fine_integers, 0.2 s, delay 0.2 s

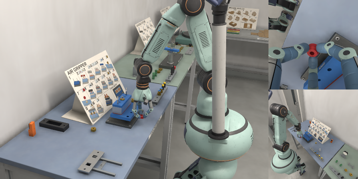R 275 135 68, -1 0 -100, 100 0 -1, 17, tips 0 -17 146, 14 7 146, -15 9 146. Base. Camera -96 1337 768, 30 -86 -41, -94 -34 3
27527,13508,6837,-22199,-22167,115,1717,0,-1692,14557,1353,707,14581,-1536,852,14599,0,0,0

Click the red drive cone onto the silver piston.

34507,10408,13443,-22172,-22148,550,154,0,-936,14201,45,222,13966,-237,155,13899,0,0,0
